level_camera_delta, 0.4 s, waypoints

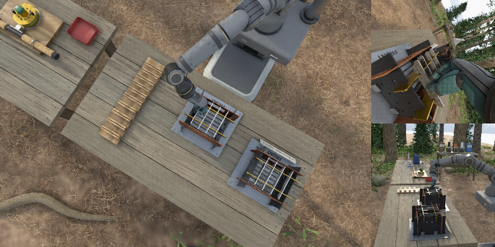R 54 973 199, -5 95 -30, 91 -9 -41, 0, tips 13 35 104, 17 44 105, 2 44 105. Base. Camera 1919, 0 99 14, 100 0 0

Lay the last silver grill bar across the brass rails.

R500511499t502532481i498479488m503487492 B500500500
